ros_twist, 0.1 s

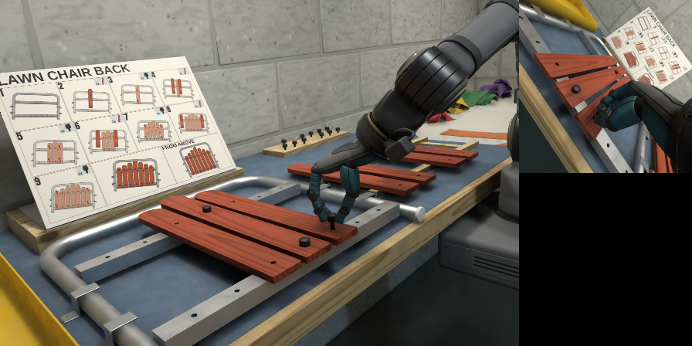R 183 491 63, 10 3 -99, 96 27 10, 8, tips 13 30 104, 20 50 105, 5 50 104. Base. Camera -168 924 289, 73 -63 -27, -67 -73 -10

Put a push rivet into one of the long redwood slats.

twist: {linear: {x: 0.003, y: 0.001, z: -0.021}, angular: {x: 0.00, y: 0.00, z: 0.00}}
gripper: {position: 0.000}
thumb: {thumb_x: 0.000, thumb_y: 0.000, thumb_z: 0.000}
index: {index_x: 0.000, index_y: 0.000, index_z: 0.000}
middle: {middle_x: 0.000, middle_y: 0.000, middle_z: 0.000}
cmd_vel: {linear: {x: 0.000, y: 0.000}, angular: {z: 0.00}}
